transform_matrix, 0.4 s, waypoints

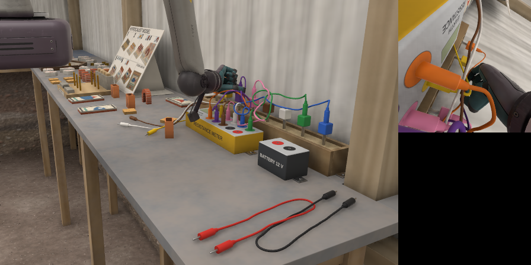R 673 143 117, 96 -15 -23, 17 98 8, 0, tips 14 38 104, 18 57 108, 7 45 63, -10 43 56, -22 41 51. Base. Camera 28 -824 352, 43 85 -31, 89 -45 1
matrix: -0.217 0.171 0.961 0.673 0.117 0.982 -0.148 0.143 -0.969 0.081 -0.233 0.117; gripper: 0.000; thumb: 0.014 0.038 0.104; index: 0.018 0.057 0.108; middle: 0.007 0.045 0.063; ring: -0.010 0.043 0.056; little: -0.022 0.041 0.051
base: 0.000 0.000 0.000

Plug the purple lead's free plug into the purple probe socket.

matrix: -0.237 0.178 0.955 0.672 0.112 0.982 -0.155 0.144 -0.965 0.070 -0.252 0.116; thumb: 0.021 0.058 0.091; index: 0.024 0.034 0.092; little: -0.021 0.041 0.051
